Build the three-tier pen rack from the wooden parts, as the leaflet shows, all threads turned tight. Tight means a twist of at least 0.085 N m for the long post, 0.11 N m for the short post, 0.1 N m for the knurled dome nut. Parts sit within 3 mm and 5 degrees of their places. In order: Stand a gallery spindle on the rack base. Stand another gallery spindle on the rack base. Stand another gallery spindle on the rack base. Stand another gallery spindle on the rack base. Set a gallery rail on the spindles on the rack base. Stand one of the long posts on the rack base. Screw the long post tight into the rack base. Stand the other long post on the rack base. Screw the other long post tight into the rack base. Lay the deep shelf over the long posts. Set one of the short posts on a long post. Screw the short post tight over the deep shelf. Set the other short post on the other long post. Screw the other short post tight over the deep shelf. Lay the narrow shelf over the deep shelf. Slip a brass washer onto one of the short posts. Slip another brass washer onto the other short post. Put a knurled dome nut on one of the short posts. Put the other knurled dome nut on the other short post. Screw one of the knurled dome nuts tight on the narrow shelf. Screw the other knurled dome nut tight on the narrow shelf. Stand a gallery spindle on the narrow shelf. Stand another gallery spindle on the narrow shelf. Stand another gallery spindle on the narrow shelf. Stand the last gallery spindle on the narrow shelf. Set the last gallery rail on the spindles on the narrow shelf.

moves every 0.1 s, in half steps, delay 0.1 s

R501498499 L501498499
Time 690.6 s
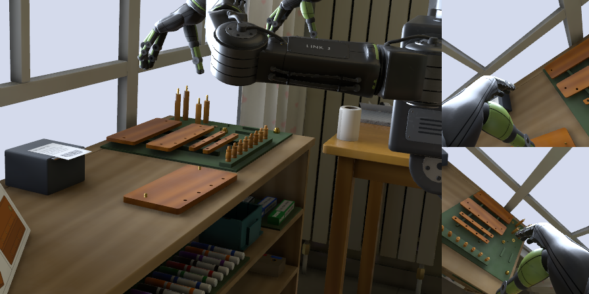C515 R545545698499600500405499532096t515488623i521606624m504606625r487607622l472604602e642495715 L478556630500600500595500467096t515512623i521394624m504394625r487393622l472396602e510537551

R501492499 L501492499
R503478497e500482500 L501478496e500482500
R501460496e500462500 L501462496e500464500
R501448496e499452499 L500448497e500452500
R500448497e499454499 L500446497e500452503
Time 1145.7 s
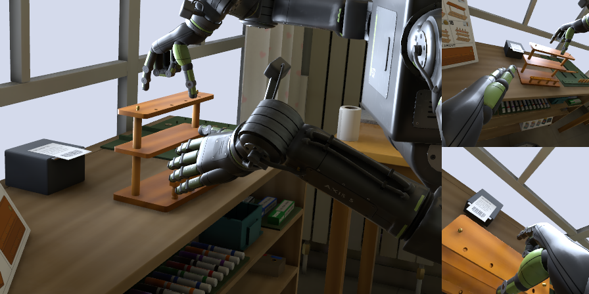C515 R477563605500600502410500544053t515499625i515591624m506543574r490540566l479539560e525525667 L514576513535557574592493462030t556396574i527356597m504346602r482355598l460377585e586575446

R497492586t500509492i501488486e556494563
R498498565t501512483i501489489
R502498527i501490494
Rt501510489i500498498
R500498497500500500500t499505498i500499499
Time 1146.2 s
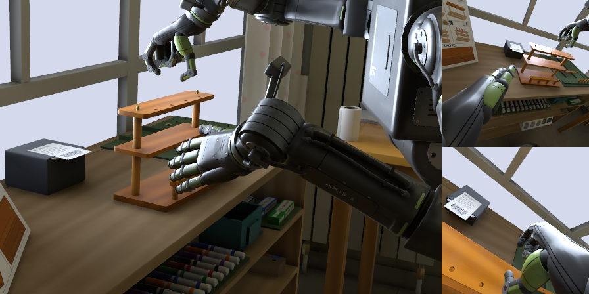C515 R476561619500600501410500544028t516515608i516573608m506543574r490540566l479539560e533524676 L514576513535557574592493462030t556396574i527356597m504346602r482355598l460377585e587575446

Ri501495499m500500499r500500499l500500499
Rt500504499i500497500m500501500r501500500l501500500
hold
R501498501t501503499m500500501
R493496501497498500500t500500499i500497499m500500499r499500499
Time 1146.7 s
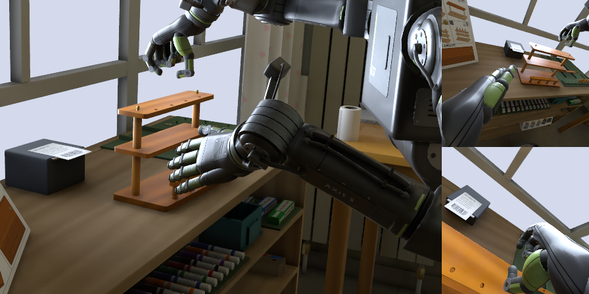C515 R476561619501600501410500544020t516522606i517570607m506544574r491540566l479539560e532524675 L514576513535557574592493462030t556396574i527356597m504346602r482355598l460377585e586575446

R486496503494496500500t500499500i500500501m500499500r499500500e500514503
R479494504493494499500t500502499i500497499e503526503
R472494509492492500500t501501501i500501501m500500501e503530503
R465492516490490502500i500501500e504534501
R461496526490490502500e509536506
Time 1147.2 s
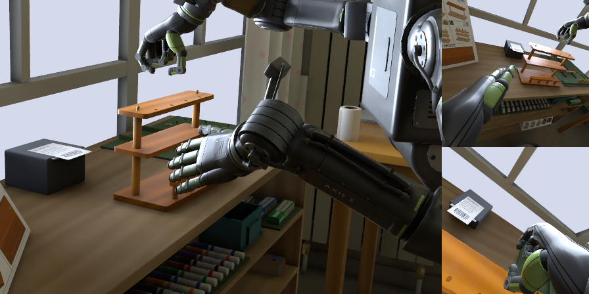C515 R470560620501600496408503539017t517524606i517569607m506543574r490540566l479539560e533530676 L514576513535557574592493462030t556396574i527356597m504346602r482355598l460377585e586575446

R455496534489492503500e510538504
R454502547487492504500e513546504
R454502561489492506500e517548505
R454512578492494506500e521550507
R458518594493498507500e524548507
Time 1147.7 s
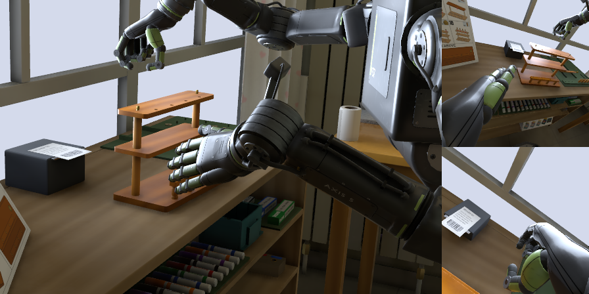C515 R457561632500599486405504531018t517524607i517570608m506544575r490540566l479539560e537542677 L514576513535557574592493462030t556396574i527356597m504346602r482355598l460377585e586575446

R466528609494500509500e530552507
R476538625e534550508
R487548639500502506500e535548507
R501556647503504506500e540548508
R517564648504506504500e543544508
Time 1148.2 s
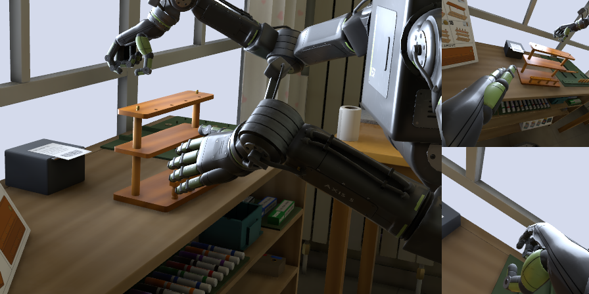C515 R449571665494598482405500532018t517524607i517570608m506544575r490540566l479539560e546555679 L514576513535557574592493462030t556396574i527356597m504346602r482355598l460377585e586575446

R533570650507508501500e544540507
R545572645510508498500e542534505
R556574639511508497500e541530507
R565570628511508497500e541526507
R570564617513508496500e540522505
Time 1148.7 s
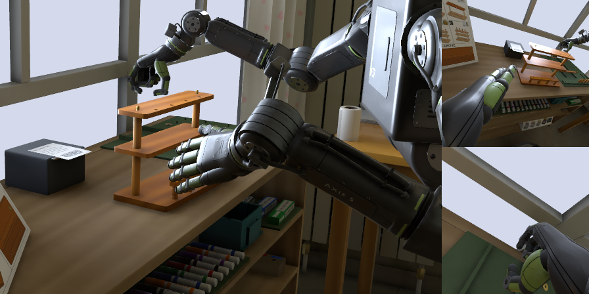C515 R460591704494599489407499538018t517524607i517570608m506544575r490540566l479539560e557564681 L514576513535557574592493462030t556396574i527356597m504346602r482355598l460377585e586575446

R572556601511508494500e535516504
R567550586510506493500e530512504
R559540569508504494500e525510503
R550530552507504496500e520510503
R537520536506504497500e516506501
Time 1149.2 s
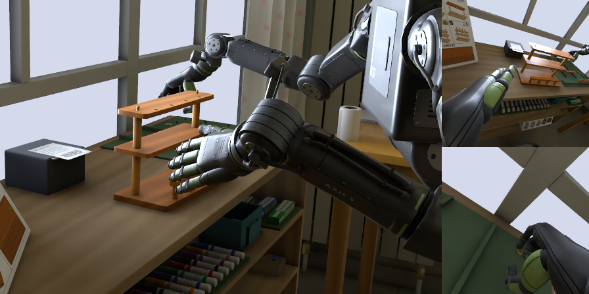C515 R477605729498600498410500543018t517524607i517570608m506544575r490540566l479539560e564567682 L514576513535557574592493462030t556396574i527356597m504346602r482355598l460377585e586575446

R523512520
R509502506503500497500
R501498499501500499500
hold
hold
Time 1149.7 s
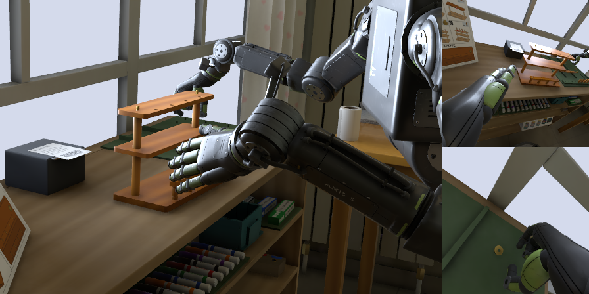C515 R481607733500600500410500544018t517524607i517570608m506544575r490540566l479539560e566567682 L514576513535557574592493462030t556396574i527356597m504346602r482355598l460377585e586575446

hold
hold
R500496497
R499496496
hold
